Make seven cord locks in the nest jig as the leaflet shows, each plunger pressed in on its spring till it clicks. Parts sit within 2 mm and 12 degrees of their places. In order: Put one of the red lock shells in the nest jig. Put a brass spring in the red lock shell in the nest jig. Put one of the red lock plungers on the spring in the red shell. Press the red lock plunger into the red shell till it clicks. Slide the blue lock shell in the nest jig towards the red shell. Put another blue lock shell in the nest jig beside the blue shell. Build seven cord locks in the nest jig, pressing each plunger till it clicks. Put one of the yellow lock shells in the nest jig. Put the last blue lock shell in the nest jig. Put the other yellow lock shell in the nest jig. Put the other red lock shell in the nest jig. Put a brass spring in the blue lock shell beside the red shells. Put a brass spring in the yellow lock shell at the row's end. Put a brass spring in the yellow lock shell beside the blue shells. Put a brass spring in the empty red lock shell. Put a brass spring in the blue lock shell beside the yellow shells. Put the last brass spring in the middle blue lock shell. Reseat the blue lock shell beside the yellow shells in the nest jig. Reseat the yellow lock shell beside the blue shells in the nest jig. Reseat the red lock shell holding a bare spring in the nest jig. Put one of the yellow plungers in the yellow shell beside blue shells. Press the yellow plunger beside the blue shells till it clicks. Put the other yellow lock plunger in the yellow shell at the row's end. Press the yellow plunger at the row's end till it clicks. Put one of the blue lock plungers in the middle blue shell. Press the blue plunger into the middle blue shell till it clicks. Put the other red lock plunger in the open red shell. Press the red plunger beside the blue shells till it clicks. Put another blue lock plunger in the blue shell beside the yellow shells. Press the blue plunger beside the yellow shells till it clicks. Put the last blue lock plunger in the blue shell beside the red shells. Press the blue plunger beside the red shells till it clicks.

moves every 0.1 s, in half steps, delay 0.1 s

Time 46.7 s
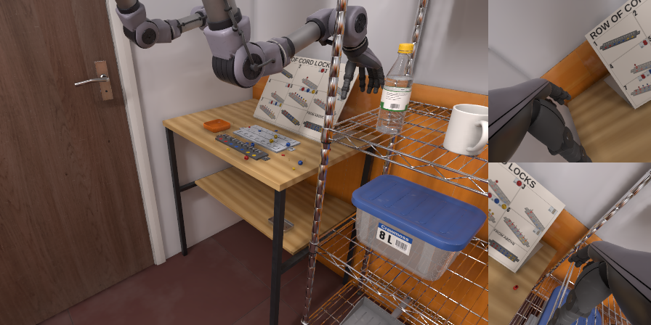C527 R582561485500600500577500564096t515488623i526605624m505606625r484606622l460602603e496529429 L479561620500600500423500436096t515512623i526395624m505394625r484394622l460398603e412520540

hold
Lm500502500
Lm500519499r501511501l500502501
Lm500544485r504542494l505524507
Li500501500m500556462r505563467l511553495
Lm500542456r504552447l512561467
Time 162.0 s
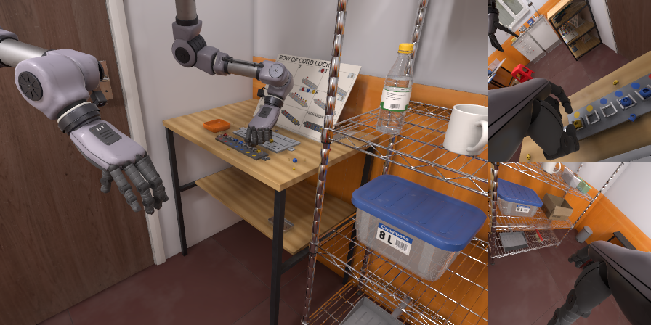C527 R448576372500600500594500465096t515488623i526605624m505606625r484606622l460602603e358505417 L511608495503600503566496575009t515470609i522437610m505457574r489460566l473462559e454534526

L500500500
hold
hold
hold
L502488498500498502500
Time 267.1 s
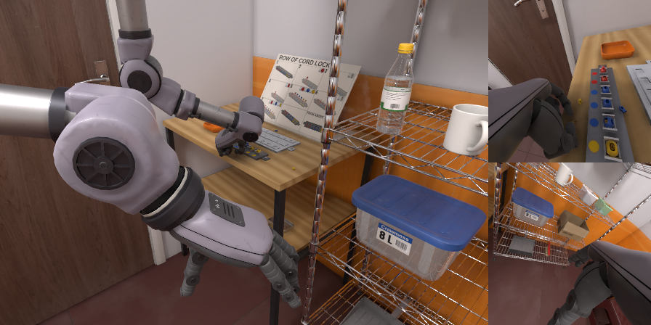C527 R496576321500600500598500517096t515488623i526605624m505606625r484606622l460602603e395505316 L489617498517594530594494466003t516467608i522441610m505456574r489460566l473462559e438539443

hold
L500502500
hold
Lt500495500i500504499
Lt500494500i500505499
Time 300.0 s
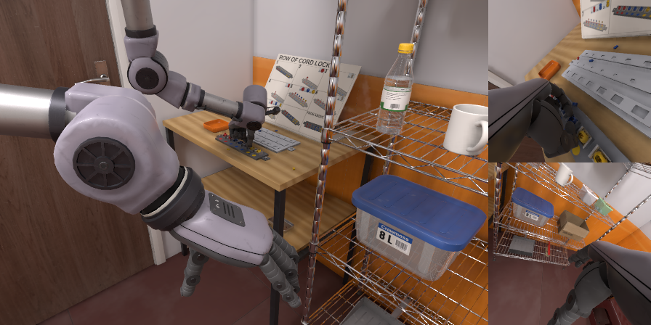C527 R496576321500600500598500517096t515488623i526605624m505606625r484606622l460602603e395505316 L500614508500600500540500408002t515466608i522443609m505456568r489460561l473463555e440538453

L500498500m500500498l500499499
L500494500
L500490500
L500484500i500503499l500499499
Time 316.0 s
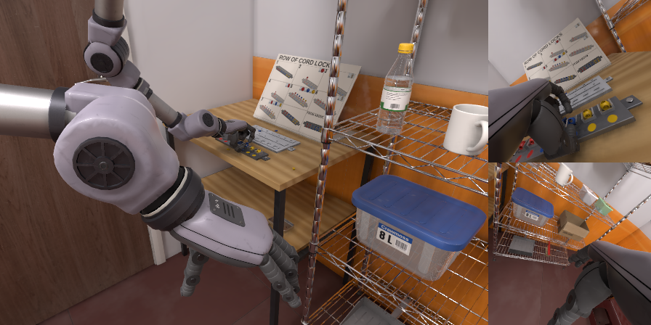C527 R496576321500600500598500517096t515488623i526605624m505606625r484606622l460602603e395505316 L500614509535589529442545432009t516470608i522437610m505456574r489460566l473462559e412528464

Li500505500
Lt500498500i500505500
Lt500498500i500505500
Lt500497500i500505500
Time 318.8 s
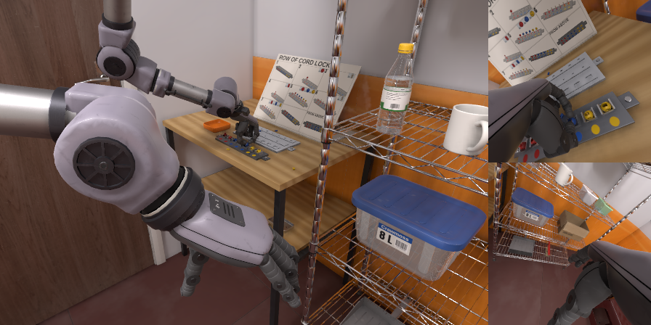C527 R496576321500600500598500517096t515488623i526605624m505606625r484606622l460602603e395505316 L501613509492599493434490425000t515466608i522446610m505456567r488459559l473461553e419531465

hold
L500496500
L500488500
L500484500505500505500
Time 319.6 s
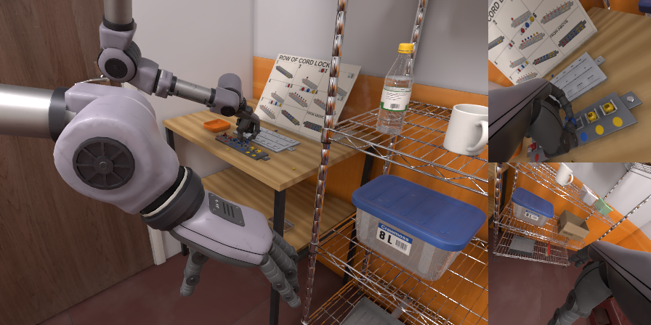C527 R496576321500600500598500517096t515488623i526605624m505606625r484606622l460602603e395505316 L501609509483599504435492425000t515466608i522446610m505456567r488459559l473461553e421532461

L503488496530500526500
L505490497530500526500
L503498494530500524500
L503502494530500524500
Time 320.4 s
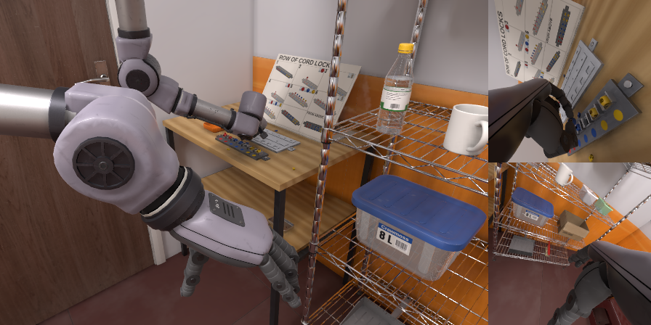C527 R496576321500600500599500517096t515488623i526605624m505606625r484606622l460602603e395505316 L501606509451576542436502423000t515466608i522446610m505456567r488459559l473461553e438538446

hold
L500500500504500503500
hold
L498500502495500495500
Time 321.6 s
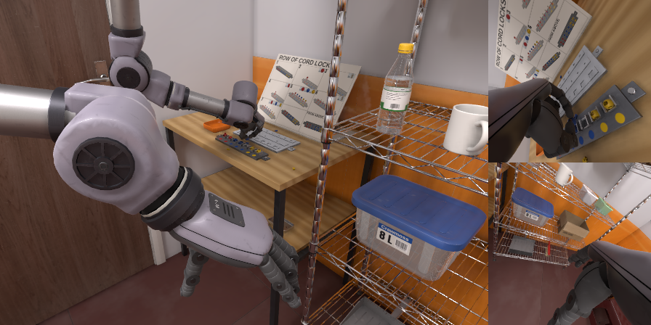C527 R496576321500600500598500517096t515488623i526605624m505606625r484606622l460602603e395505316 L501606509465590525436497423000t515466608i522446610m505456567r488459559l473461553e429536452

L495512503470500474500
L495514505470500476500
L497512506470500476500
L497510506475500481500
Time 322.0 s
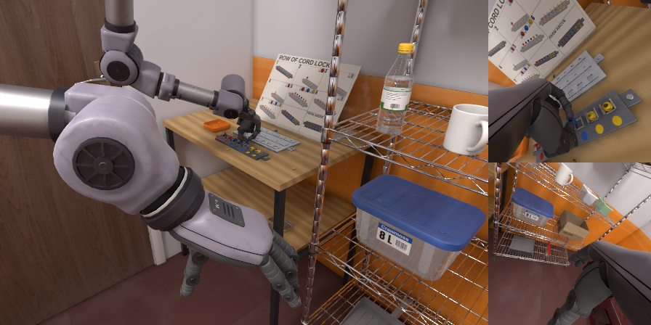C527 R496576321500600500598500517096t515488623i526605624m505606625r484606622l460602603e395505316 L501609509482598504435492424000t515466608i522446610m505456567r488459559l473461553e421533461

L499504504483500495500
L502502502489500504500
hold
hold
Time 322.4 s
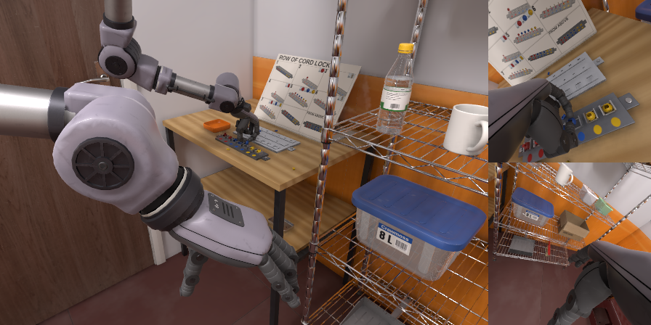C527 R496576321500600500598500517096t515488623i526605624m505606625r484606622l460602603e395505316 L501611509488599491434485426000t515466608i522446610m505456567r488459559l473461553e419530466

hold
hold
L500500500
L500504500497500504500
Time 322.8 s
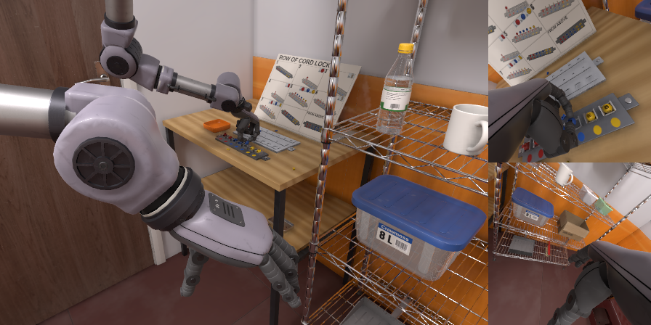C527 R496576321500600500598500517096t515488623i526605624m505606625r484606622l460602603e395505316 L501611509488599490435484426000t515466608i522446610m505456567r488459559l473461553e420530467

L500510500495500505500
L502512500
L500510500500500502500t502495498i500503499r500499500
L500510500
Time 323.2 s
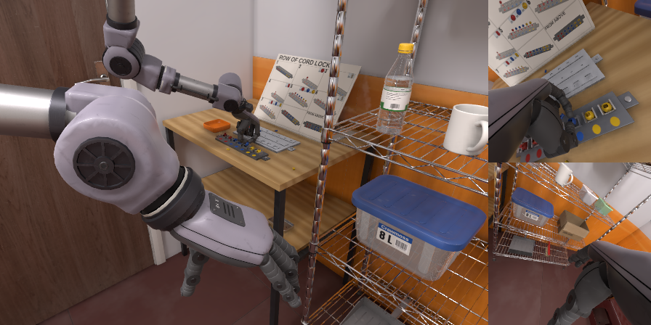C527 R496576321500600500598500517096t515488623i526605624m505606625r484606622l460602603e395505316 L501612509485598488435481426000t515466608i522446610m505456567r488459559l473461553e422531467

L500508500
L500506500
Lt501496498
Lt500498499i500501499
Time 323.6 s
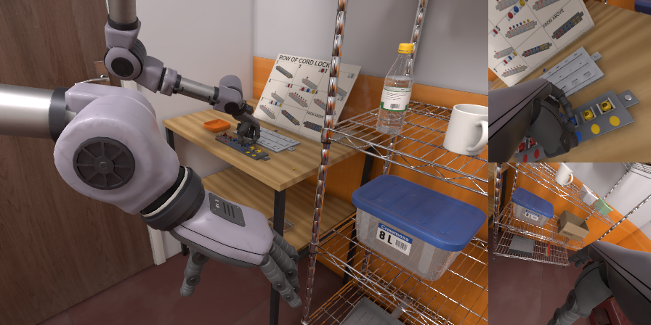C527 R496576321500600500598500517096t515488623i526605624m505606625r484606622l460602603e395505316 L501614509485598488435481426000t516466609i522445610m505456567r488458559l473461553e422531466

L500500500t500501500i500499500
hold
Lt500501500i500498500
Lt500502500
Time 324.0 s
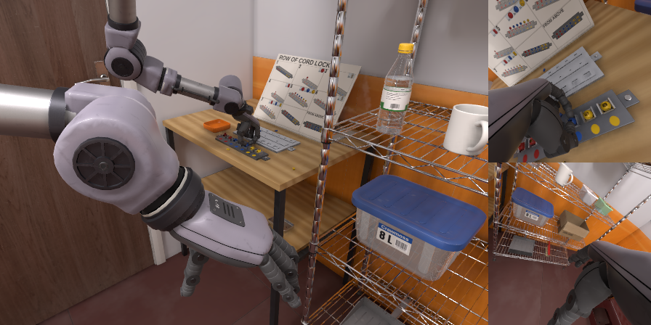C527 R496576321500600500598500517096t515488623i526605624m505606625r484606622l460602603e395505316 L501614509485598488435481426001t515466608i522445610m505456567r488458559l473461553e422531466

Lt500504500i501494500m500500503r500501503l500501503
Lm500500505r500501505l500501504
L500498500t500502500m500500506r500501505l500501505
L500494500t500499500r500501504
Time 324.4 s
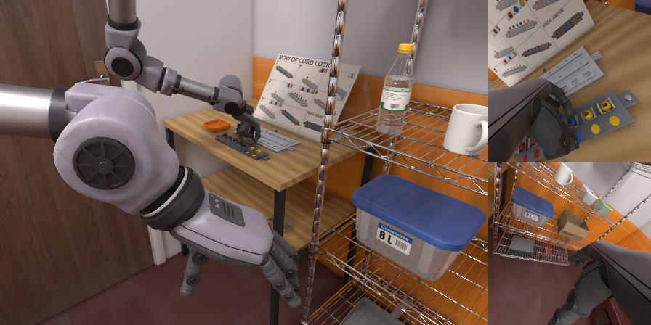C527 R496576321500600500598500517096t515488623i526605624m505606625r484606622l460602603e395505316 L501614509485598488435481426006t515469608i522440610m505456569r489459562l473462556e422531466

L500488500t500499500m500500503l500500502
L500480500
L500478500r500500501
L500482500
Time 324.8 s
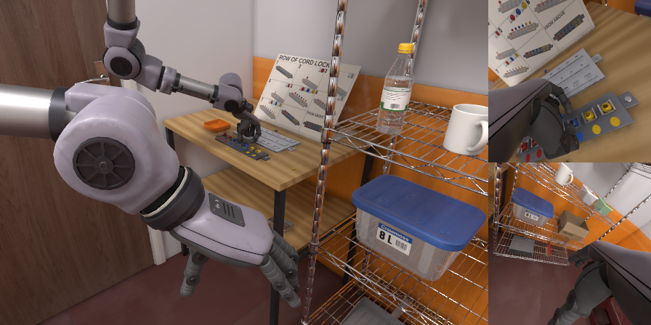C527 R496576321500600500598500517096t515488623i526605624m505606625r484606622l460602603e395505316 L501611509485598488435481426007t515469608i522438610m505456574r489460565l473462559e421531467

L500488500
L500492500
hold
hold
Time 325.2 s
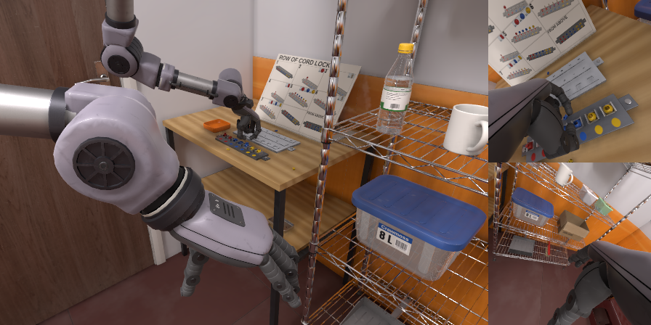C527 R496576321500600500598500517096t515488623i526605624m505606625r484606622l460602603e395505316 L501608509485598488435481426007t515469608i522438610m505456574r489460566l473462559e420530468

hold
L505494493503500494500t500502500i500498499
L511490486508500489500
L515494476513500486500
L517500473514500482500
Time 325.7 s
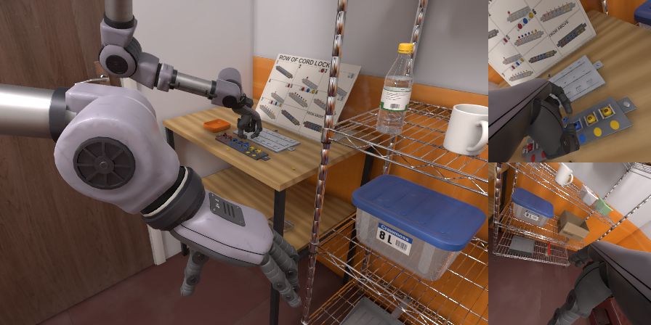C527 R496576321500600500598500517096t515488623i526605624m505606625r484606622l460602603e395505316 L502607508489599491434486426009t515470608i522437609m505456574r489460566l473462559e419530466

L517508475511500484500
L512514482508500487500
L506512491505500493500
L503506496
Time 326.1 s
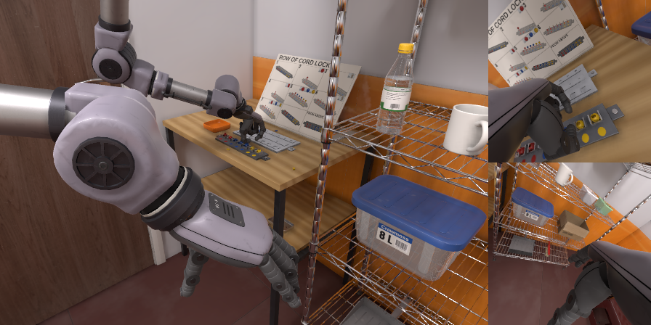C527 R496576321500600500598500517096t515488623i526605624m505606625r484606622l460602603e395505316 L506608503499600499434498425009t515471608i522436609m505456574r489460566l473462559e418532459

L500502500
hold
hold
L500506500
L500512500
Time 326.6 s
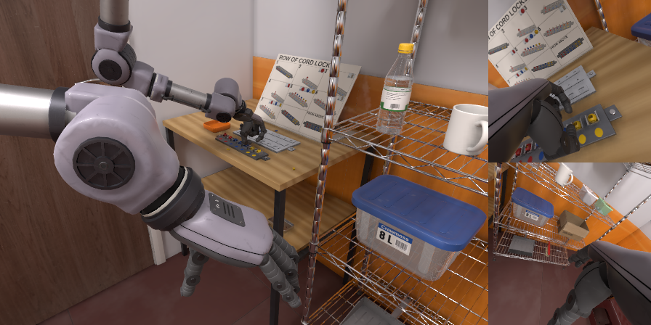C527 R496576321500600500598500517096t515488623i526605624m505606625r484606622l460602603e395505316 L506609503500600500434500425009t515471608i522436609m505456574r489460566l473462559e418532458

L500516498
L500516498
L500512500
L500510502
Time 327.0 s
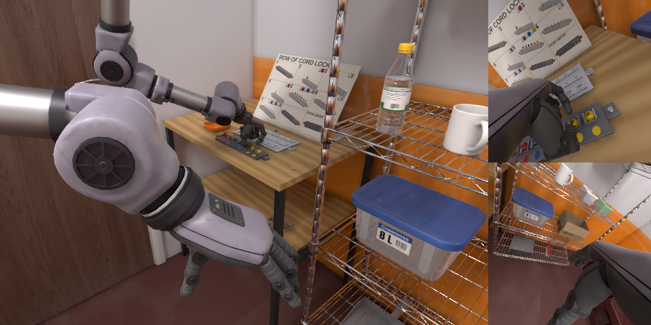C527 R496576321500600500598500517096t515488623i526605624m505606625r484606622l460602603e395505316 L506612503500600500434500425009t515471608i522436609m505456574r489460566l473462559e419533457

L500506502
L500504500
hold
L500502500
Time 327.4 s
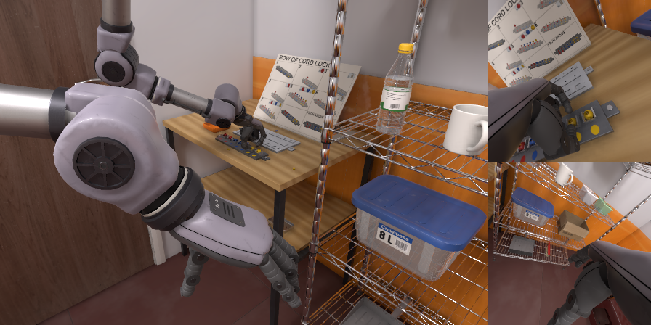C527 R496576321500600500598500517096t515488623i526605624m505606625r484606622l460602603e395505316 L506614503500600500434500425009t515471608i522436609m505456574r489460566l473462559e420533457

Lt500497500i500501500
Lt500494500i500504500
hold
Li500504500
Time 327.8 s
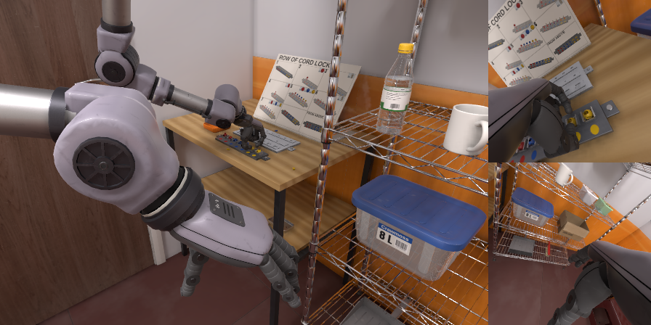C527 R496576321500600500598500517096t515488623i526605624m505606625r484606622l460602603e395505316 L506614503500600500434500425005t515467609i522439609m505456574r489460566l473462559e420533457

Lt500498500i500505500
hold
Lt500498500i500505500
Lt500501499i500501499
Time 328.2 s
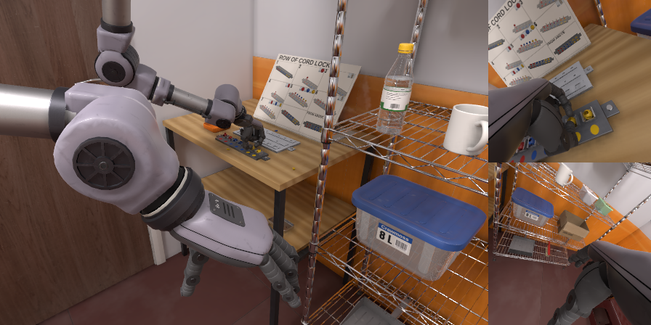C527 R496576321500600500598500517096t515488623i526605624m505606625r484606622l460602603e395505316 L506614503500600500434500425000t515465609i522443610m505456574r489460566l473462559e420533457

Lt501498498i500502498m500500498r500500498l500500499
Li500502498m500500497r500500497l500500497
Lt501496499i500503499m500500497
Lt500497499m500500497r500500497
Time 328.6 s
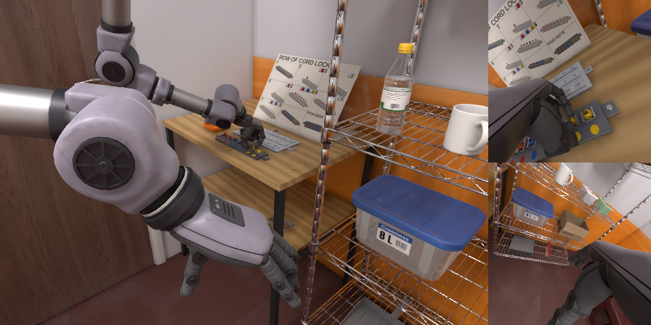C527 R496576321500600500598500517096t515488623i526605624m505606625r484606622l460602603e395505316 L506614503500600500434500425000t516465608i522444609m505456572r489460564l473462557e420533457

Lm500500497r500500497l500500498
Lm500500497
hold
Li500504498m500500498r500499498l500499499
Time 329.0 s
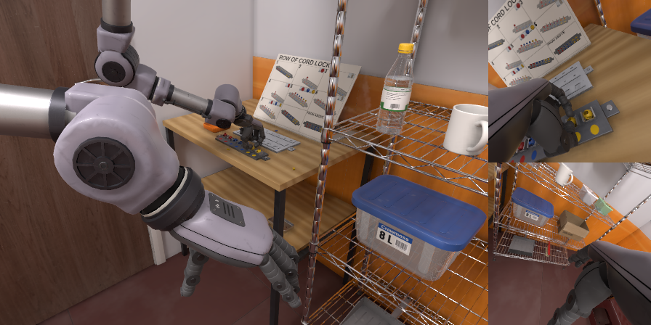C527 R496576321500600500598500517096t515488623i526605624m505606625r484606622l460602603e395505316 L506614503500600500434500425000t515465608i522444610m505456568r489460561l473462555e420533457

L500498500505500497500
L498498500508500491500
L496498497513498484500
L496498499518498479500
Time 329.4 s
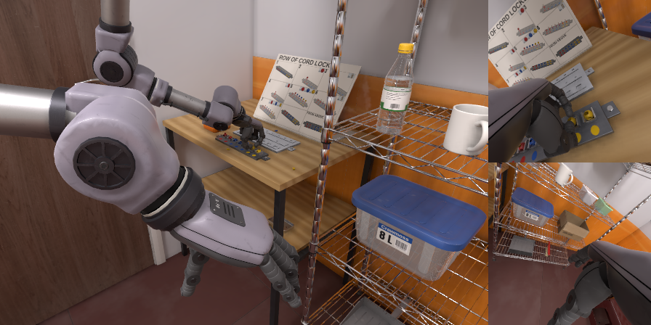C527 R496575321500600500598500517096t515488623i526605624m505606625r484606622l460602603e395505316 L506613503504600504434505425000t515465608i522444610m505456567r488459559l473461554e419533456

L496500497521500475500
L497502495519502475500
L497504495514502478500
L498506498511502484500
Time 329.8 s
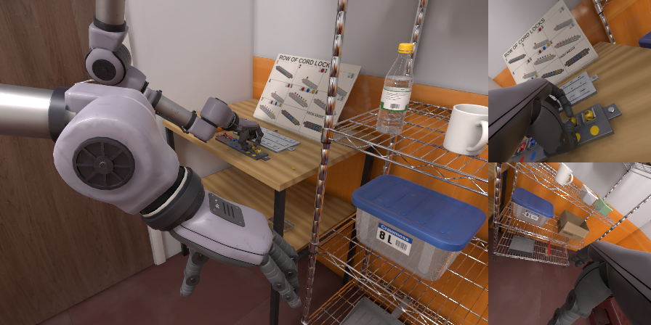C527 R496576321500600500598500517096t515488623i526605624m505606625r484606622l460602603e395505316 L506613503520596518437526427000t515465608i522444609m505456567r488459559l473461554e415532455

L498504498
hold
L502502500
hold
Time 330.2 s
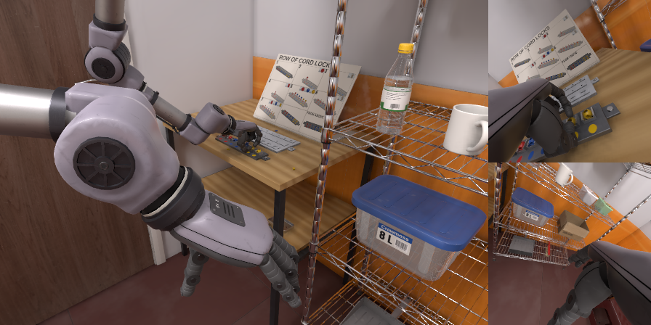C527 R496576321500600500598500517096t515488623i526605624m505606625r484606622l460602603e395505316 L506614503525595521438532429000t515465608i522445609m505456567r488459559l473461554e414531457

hold
hold
L500500502497500504500
L502498502495498507500
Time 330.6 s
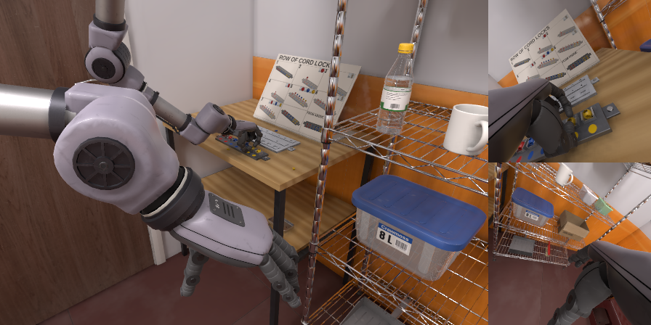C527 R496576321500600500598500517096t515488623i526605624m505606625r484606622l460602603e395505316 L506614503525595521438532429000t515465608i522445609m505456567r488459559l473461554e414531457

L503496505490498512500
L503494505485500517500
L503496505481500523500
L504500503481500525500
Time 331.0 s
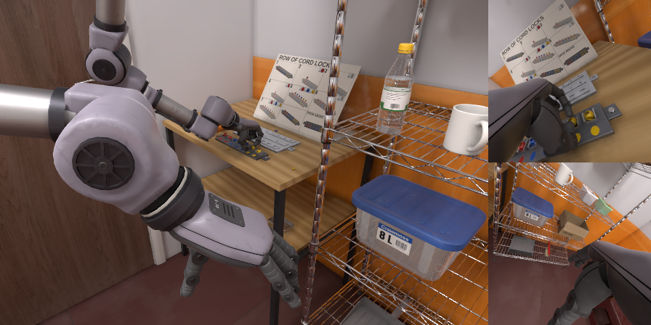C527 R496576321500600500598500517096t515488623i526605624m505606625r484606622l460602603e395505316 L506613503515598512435519426000t515465608i522445609m505456567r488459559l473461554e415532456

L504502499484500521500
L502500498489500516500
L500500500494500509500
hold
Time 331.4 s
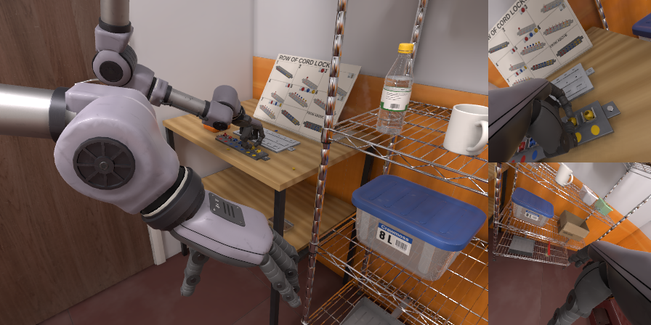C527 R496576321500600500598500517096t515488623i526605624m505606625r484606622l460602603e395505316 L506613503502600502434503425000t515465608i522445609m505456567r488459559l473461554e419533456

hold
hold
L500502500
hold
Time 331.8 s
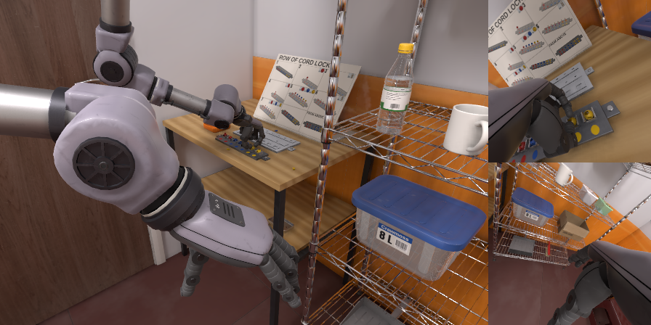C527 R496576321500600500598500517096t515488623i526605624m505606625r484606622l460602603e395505316 L506613503502600501434502425000t515465608i522445609m505456567r488459559l473461554e419533456

L500504500
Lt501497499i500502499
Lt501499500i500501500
L500500500t500501500i500499500
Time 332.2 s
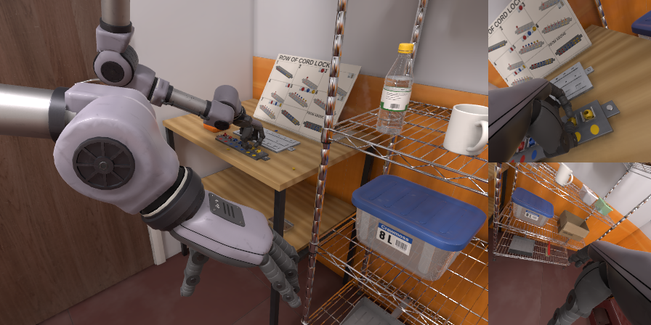C527 R496576321500600500598500517096t515488623i526605624m505606625r484606622l460602603e395505316 L506614503502600501434502425000t515465608i522445609m505456567r488459559l473461554e420533456

hold
Lt500502500i500498500
Lt500503500i500495500m500500502r500501502l500501502
Lt500503500i500495500m500500505r500501504l500501503
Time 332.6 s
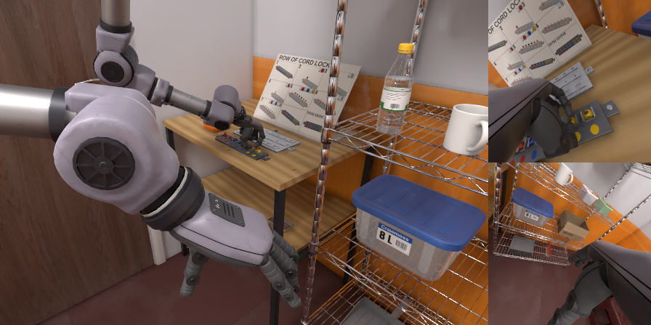C527 R496576321500600500598500517096t515488623i526605624m505606625r484606622l460602603e395505316 L506614503502600501434502425003t515467608i522442609m505456567r488459559l473461554e420533456

Lm500500506r500501505l500501504
L500498500i500498500r500500505
L500494500m500500503l500500502
L500486500
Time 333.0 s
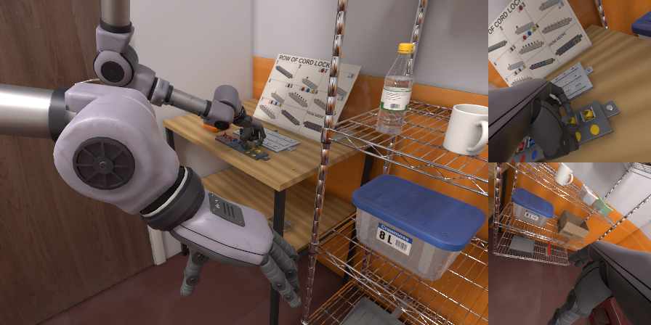C527 R496576321500600500598500517096t515488623i526605624m505606625r484606622l460602603e395505316 L506614503502600501434502425007t515469608i522439609m505456573r489460565l473462558e419533456

L500478500l500500501
L500478500
L500482500
L500488500
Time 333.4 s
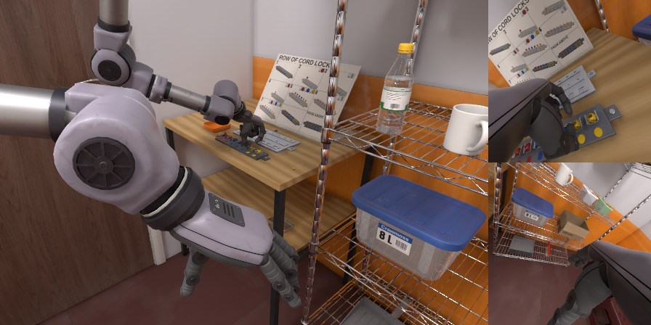C527 R496576321500600500598500517096t515488623i526605624m505606625r484606622l460602603e395505316 L506609503502600501434502425007t515470608i522438609m505456574r489460566l473462559e418533457

hold
hold
hold
L492486509t501501500i500498500
L482472521
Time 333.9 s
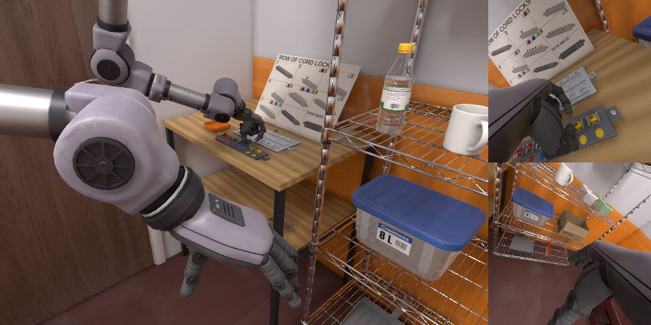C527 R496576321500600500598500517096t515488623i526605624m505606625r484606622l460602603e395505316 L506608503502600501434502425007t515470608i522438609m505456574r489460566l473462559e417532457

L466470540
L453478556498500502500
L445488567
L442498572
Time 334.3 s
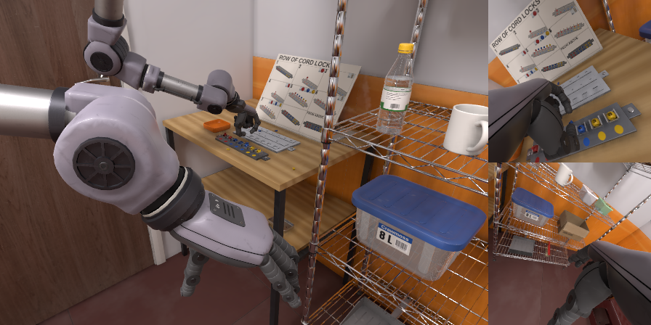C527 R496575321500600500598500517096t515488623i526605624m505606625r484606622l460602603e395505315 L500603510501600501434501425009t516470608i522436609m505456574r489460566l473462559e410527467

L442512569500500502500
L450520558
L466526540
L481526525
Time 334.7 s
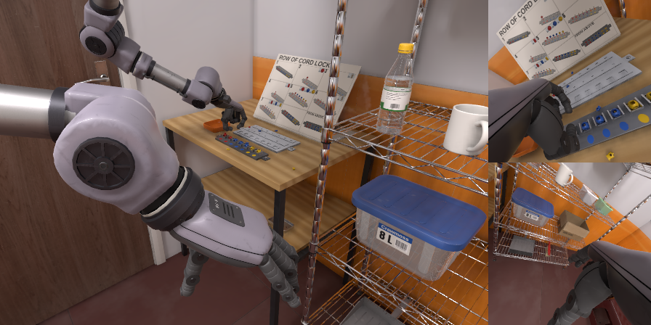C527 R496576321500600500598500517096t515488623i526605624m505606625r484606622l460602603e395505315 L488605524500600500434500425009t516470608i522436609m505456574r489460566l473462559e405518479

L492520511
L497510504
L500504500
hold
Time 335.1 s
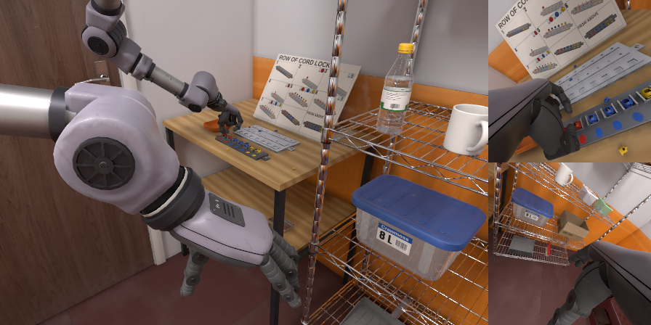C527 R496576321500600500598500517096t515488623i526605624m505606625r484606622l460602603e395505316 L485609527500600500434500425009t516470608i522436609m505456574r489460566l473462559e406519479

hold
hold
L500506500
L500512500
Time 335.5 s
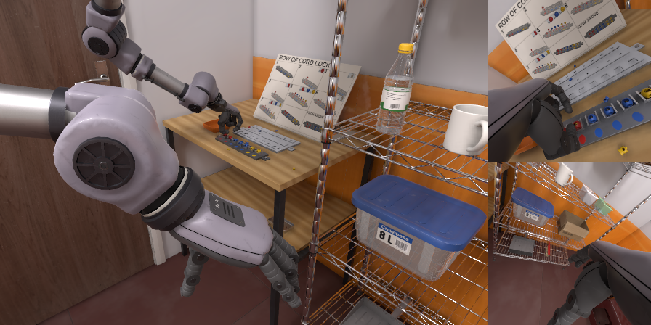C527 R496576321500600500598500517096t515488623i526605624m505606625r484606622l460602603e395505316 L486609527500600500434500425009t516470608i522436609m505456574r489460566l473462559e406519478

L500516500
L500514500
L500512500
L500510500
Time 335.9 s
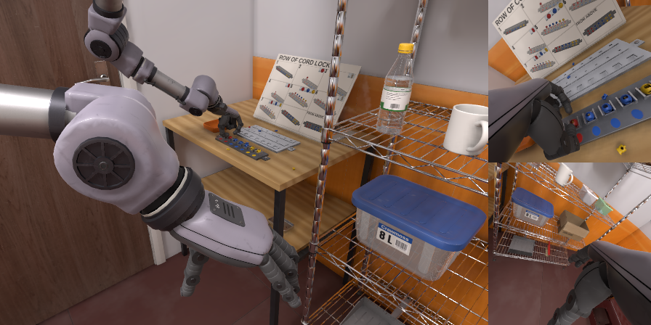C527 R496576321500600500598500517096t515488623i526605624m505606625r484606622l460602603e395505316 L486612527500600500434500425009t516470608i522436609m505456574r489460566l473462559e408521477

L500508500
hold
L500502500
hold
